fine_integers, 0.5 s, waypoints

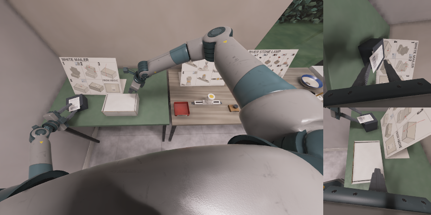R 624 125 169, 20 49 -85, 93 -37 0, 0. L 606 564 93, 88 -15 -44, 46 11 88, 49. Base. Camera 120 -9 785, 48 -9 -88, -18 -98 0
62395,12461,16861,-22837,-15396,-6557,0,60562,56393,9291,14853,15062,7561,4926,0,0,0

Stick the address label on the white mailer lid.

62345,12452,16900,-22836,-15394,-6561,0,60597,56387,9300,14865,15084,7502,0,-14,-4,6
